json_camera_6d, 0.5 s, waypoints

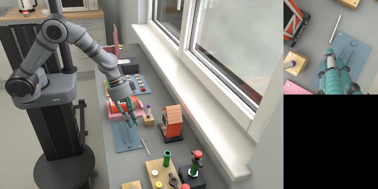R -36 133 949, 36 89 27, -13 34 -93, 22. Camera 1557, 1 -81 -58
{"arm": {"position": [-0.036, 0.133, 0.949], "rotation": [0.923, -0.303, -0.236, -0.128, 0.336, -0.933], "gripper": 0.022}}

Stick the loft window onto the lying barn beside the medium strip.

{"arm": {"position": [-0.035, 0.038, 1.026], "rotation": [0.859, -0.457, 0.231, 0.381, 0.270, -0.884], "gripper": 0.020}}
